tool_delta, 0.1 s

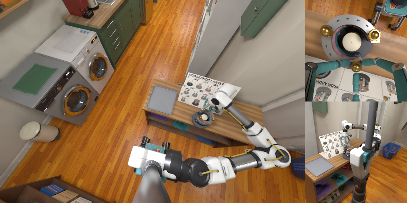R 424 862 325, 0 100 0, -83 0 56, 30, tips 0 -22 200, 18 11 200, -19 11 199. Base. Camera 1010, -1 91 42, 100 1 0

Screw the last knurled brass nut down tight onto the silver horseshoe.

R499500500500500429500t500500500i499500500m500500500 B500500500
